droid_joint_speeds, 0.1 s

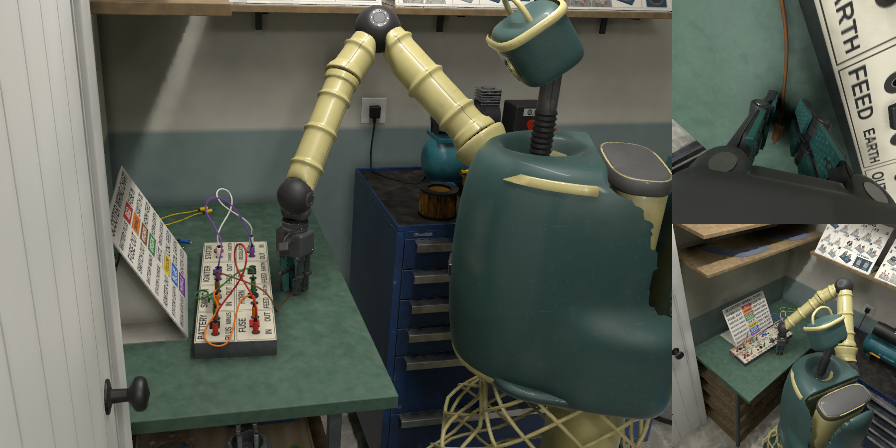R joints 135 22 32 126 -66 -40 5, 572 -97 19, 0 1 -100, 92 -40 -1, 26. Torso joints 595. Base. Camera 211 1372 813, 16 -91 -38, -98 -19 4

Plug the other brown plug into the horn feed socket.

[0.00, 0.00, 0.00, 0.00, 0.00, 0.00, 0.00, 0.93, 0.000, 0.000, 0.000, 0.00]
